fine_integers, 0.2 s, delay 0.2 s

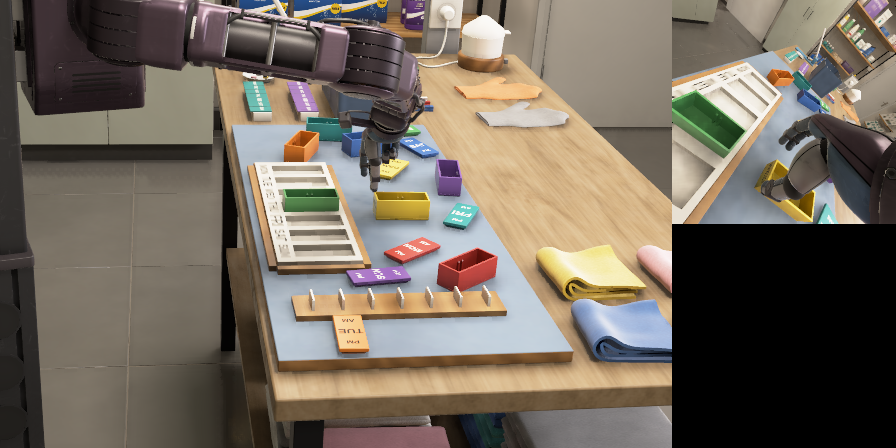R 514 6 90, 0 0 -100, 28 96 0, 50, tips 13 8 105, 20 70 105, 5 71 105, -8 33 55, -19 33 49. Base. Camera -248 -1547 773, 38 83 -41, 92 -39 5
51369,558,8979,-4373,-31083,7,5009,1299,774,10458,1985,7033,10530,542,7055,10542,-835,3337,5468,-1850,3327,4907,0,0,0

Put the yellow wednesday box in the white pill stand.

56671,-1088,8439,-4629,-31087,-66,5043,1304,752,10457,1982,7054,10530,539,7075,10545,-836,3345,5519,-1750,3327,4995,0,-2,2
